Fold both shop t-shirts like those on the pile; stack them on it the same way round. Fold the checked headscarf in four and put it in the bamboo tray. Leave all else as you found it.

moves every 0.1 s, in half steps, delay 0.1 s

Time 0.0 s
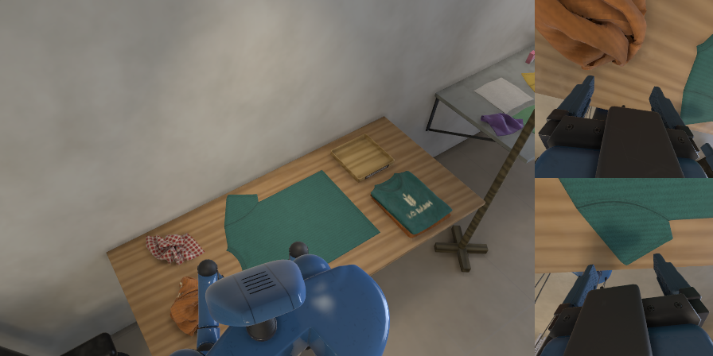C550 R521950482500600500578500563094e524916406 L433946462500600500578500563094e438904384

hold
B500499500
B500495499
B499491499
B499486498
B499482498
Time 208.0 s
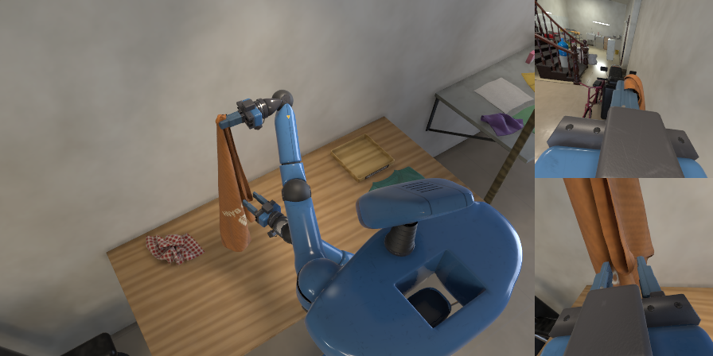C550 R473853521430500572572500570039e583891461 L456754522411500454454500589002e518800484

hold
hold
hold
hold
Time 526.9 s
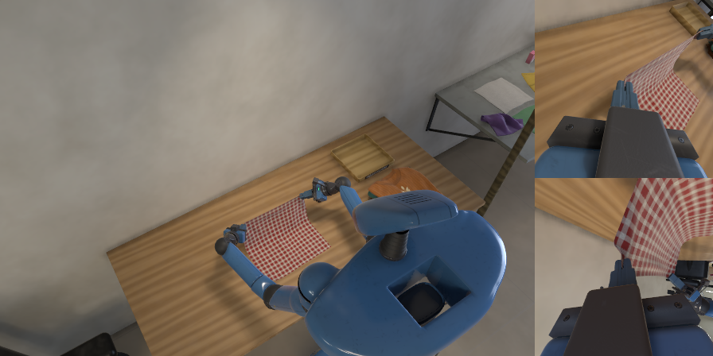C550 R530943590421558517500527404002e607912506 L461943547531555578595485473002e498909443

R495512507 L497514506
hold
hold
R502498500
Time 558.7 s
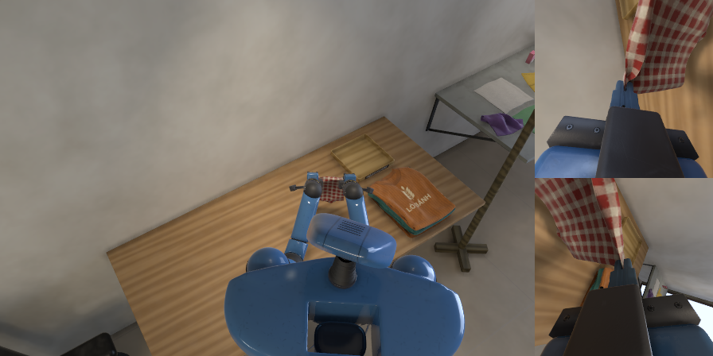C550 R582907587501559581503419559003e592904467 L543907590507559581496581441003e514904474

B507483507
B509478510
B511473513
B513469515
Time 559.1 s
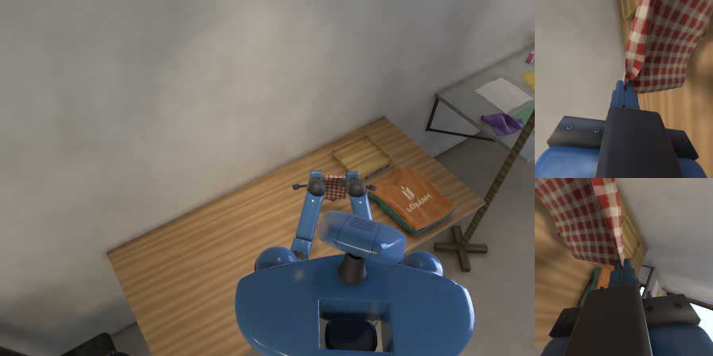C550 R585907591499559581502419559003e598904470 L546907593505559581498581441003e519904476

B516465517
B518461519
B519457520
B520453522
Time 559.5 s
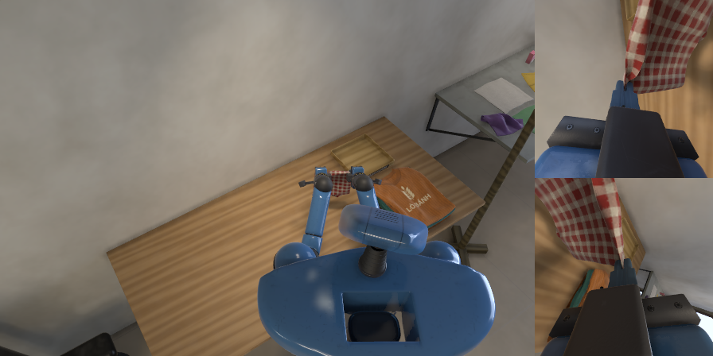C550 R591907598495559581498419559003e610904479 L552907599500559581501581441003e531904480

B522449524
B524446525
B525444527
B526441528
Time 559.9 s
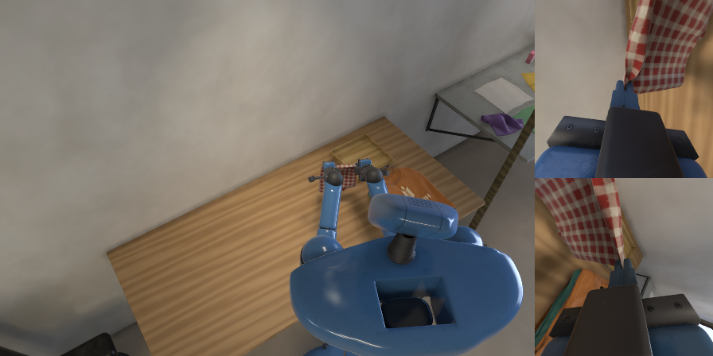C550 R600907609489559580494419559003e626904491 L561907607494559581505581442003e548904487

B527439529
B529437530
B529436531
B529434531
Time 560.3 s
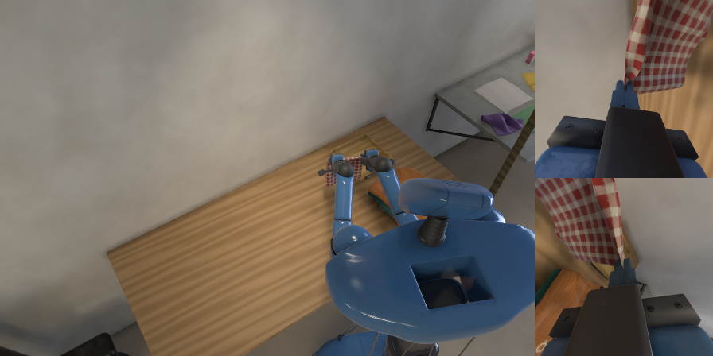C550 R608907624481559579489419558003e645904508 L569907618487559580511581442003e567904496

B530433532
B530433532
B530434531
B530434531
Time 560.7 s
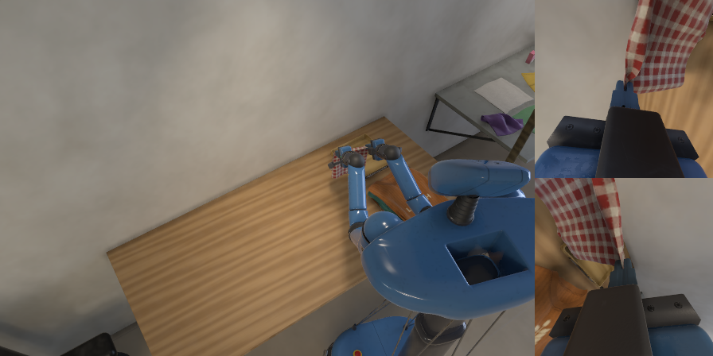C550 R616907640474559576483419556003e664904528 L578907630479559578516581443003e587904509

B530434532
B528436531
B528438529
B527439529
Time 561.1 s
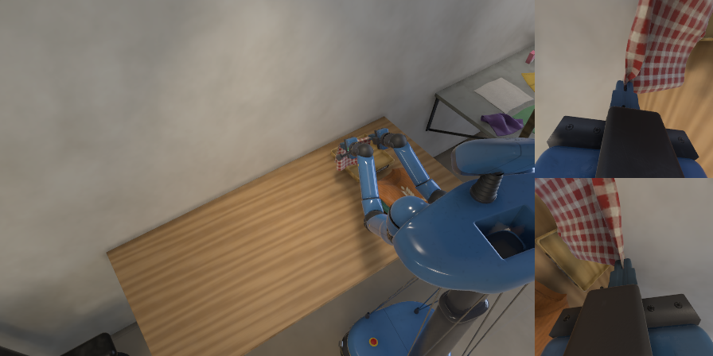C550 R622907657467559574478419555003e680904550 L585907643472559576521581445003e606904524

B526441528
B525444527
B524447525
B522450524
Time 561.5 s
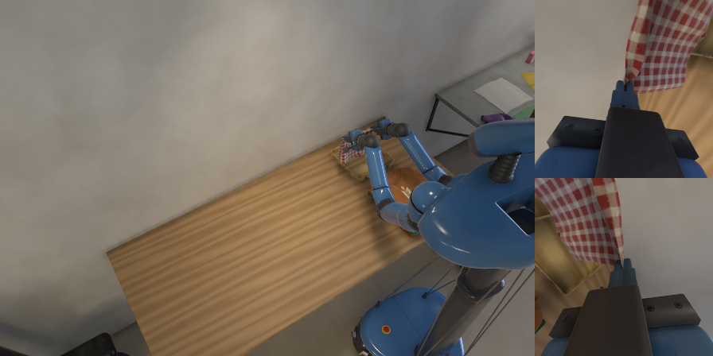C550 R625907672460559570473419553003e693904571 L590907655465559573526581447003e621904538

B520453522
B518457520
B517461518
B515466516
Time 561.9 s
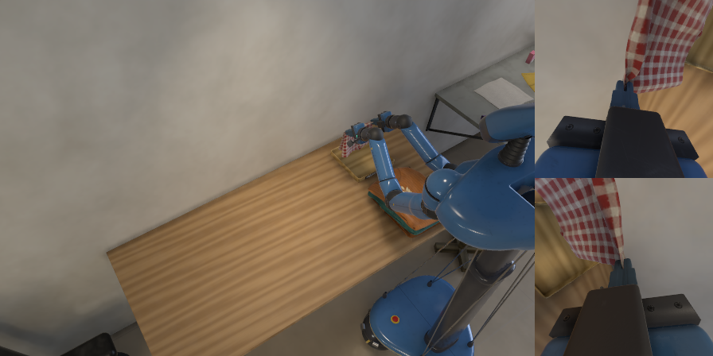C550 R628907684456559568470419551003e702904588 L593907665460559571529581449003e633904551

B513470514
B511474513
B509479510
B507484507
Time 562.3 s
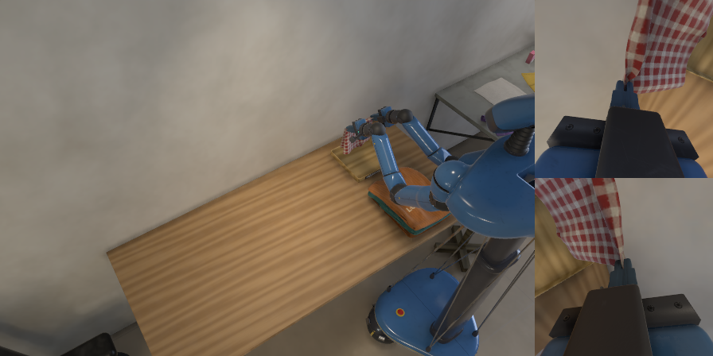C550 R629907692453559566468419549003e708904602 L595907672457559569532581450003e641904561

B505489505
B502494503
hold
hold
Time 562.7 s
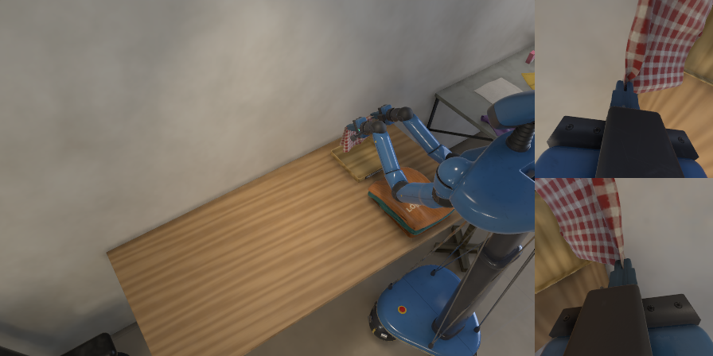C550 R629907694452559565467419549003e709904605 L596907674457559568532581451003e642904563

hold
hold
hold
hold
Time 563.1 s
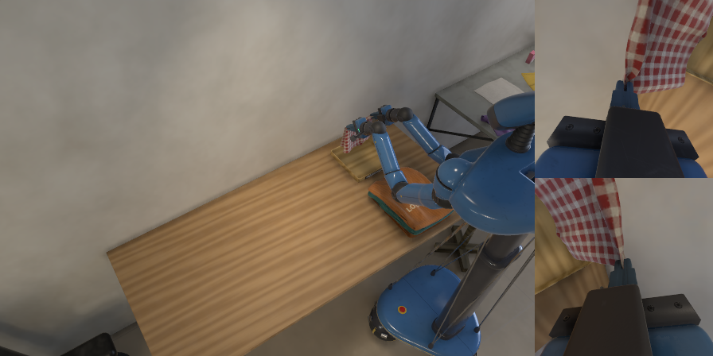C550 R629907693452559565467419549003e709904604 L595907673457559568532581451003e642904563

hold
hold
hold
hold
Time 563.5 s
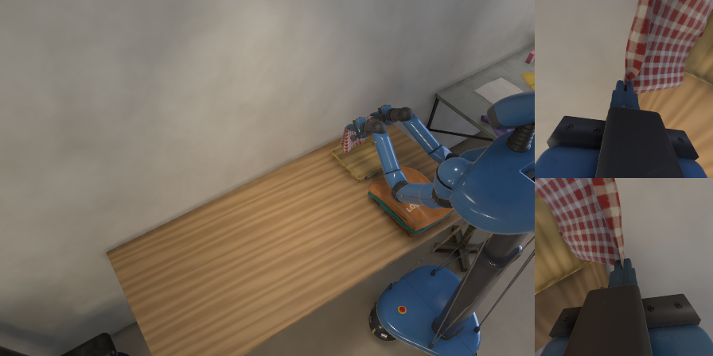C550 R629907694452559565467419549003e709904604 L595907673457559568532581451003e642904563

hold
hold
hold
R500500504502500500500 L500500504502500500500
